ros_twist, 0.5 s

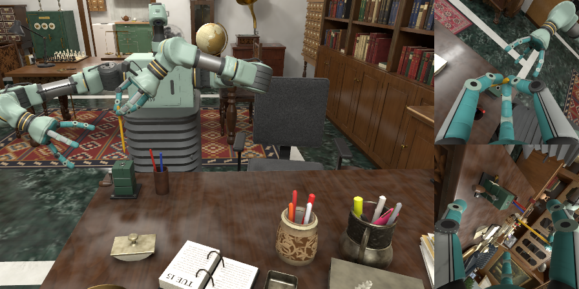R 462 -221 181, 0 87 -50, 0 50 87, 142, tips 0 -82 147, 71 41 147, -71 41 147. L 485 -66 309, 19 -71 -68, -35 -70 63, 5, tips 0 8 146, 13 -8 147, -7 -4 146. Camera 1396 204 607, -91 2 -42, 2 100 0

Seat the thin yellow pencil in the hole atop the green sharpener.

right_twist: {linear: {x: 0.000, y: 0.000, z: 0.000}, angular: {x: 0.00, y: 0.00, z: 0.00}}
right_gripper: {position: 0.142}
right_thumb: {thumb_x: 0.000, thumb_y: 0.000, thumb_z: 0.000}
right_index: {index_x: 0.000, index_y: 0.000, index_z: 0.000}
right_middle: {middle_x: 0.000, middle_y: 0.000, middle_z: 0.000}
left_twist: {linear: {x: -0.041, y: -0.033, z: -0.063}, angular: {x: -0.01, y: 0.00, z: 0.00}}
left_gripper: {position: 0.000}
left_thumb: {thumb_x: 0.000, thumb_y: 0.000, thumb_z: 0.000}
left_index: {index_x: 0.000, index_y: 0.000, index_z: 0.000}
left_middle: {middle_x: 0.000, middle_y: 0.000, middle_z: 0.000}
